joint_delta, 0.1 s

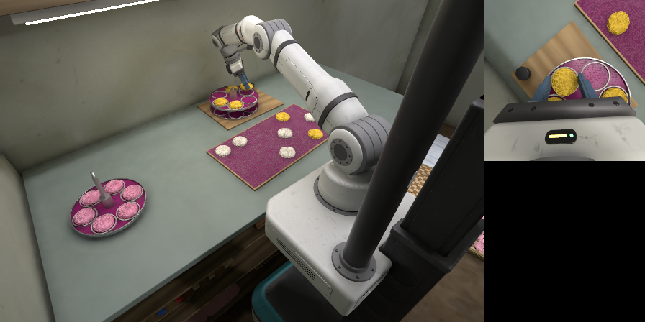R joints 9 66 44 -23 81 -60, 743 -192 902, -23 -35 -91, -83 55 0, 53. Torso joints 500. Base. Camera -183 499 1469, 61 -42 -67, -60 -80 -4

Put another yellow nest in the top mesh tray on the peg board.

R500508501499492503497
